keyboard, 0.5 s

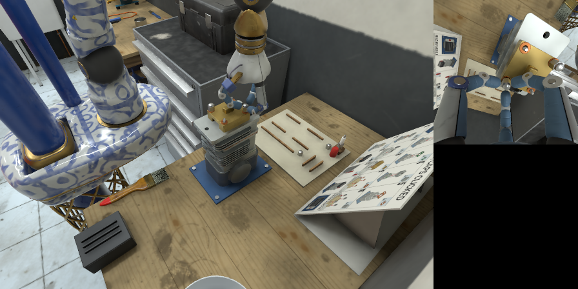R 56 363 456, 0 100 0, -50 0 87, 21, tips 0 -18 133, 16 9 133, -16 9 132. Base. Camera 622, -3 73 68, 100 4 0

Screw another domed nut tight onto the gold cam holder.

> a1 q2 x8 thumb 0 5 0 index -4 -3 0 middle 4 -2 0
